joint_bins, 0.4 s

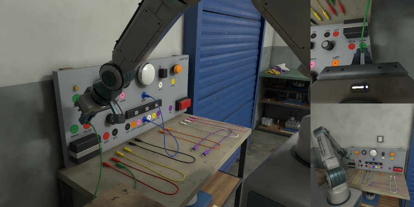R joints -63 44 -37 104 19 0 17, 631 320 207, 70 9 -70, -14 99 -1, 11. Torso joints 567. Base. Camera 8 620 453, 69 -67 -29, -69 -72 0

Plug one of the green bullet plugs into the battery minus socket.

130 131 130 126 128 127 129 0 128 128 128 128
